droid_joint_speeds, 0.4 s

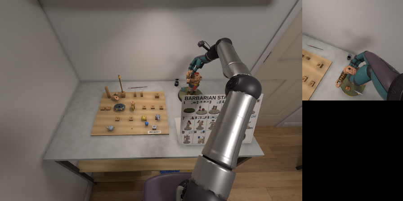R joints 30 62 31 35 0 68 -9, 737 -136 229, -22 41 -89, 97 2 -23, 21, tips 15 26 124, 24 64 125, 6 62 126, -10 43 56, -22 41 51. Torso joints 716. Base. Camera 22 150 760, 66 -2 -75, -3 -100 0

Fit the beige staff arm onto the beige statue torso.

[0.20, -0.08, 0.18, 0.36, 0.10, -0.33, -0.38, 0.93, 0.000, 0.000, 0.000, 0.000, 0.000, 0.000, 0.000, 0.000, 0.000, 0.000, 0.000, 0.000, 0.000, 0.000, 0.000, 0.000, 0.000, 0.000, 0.000]
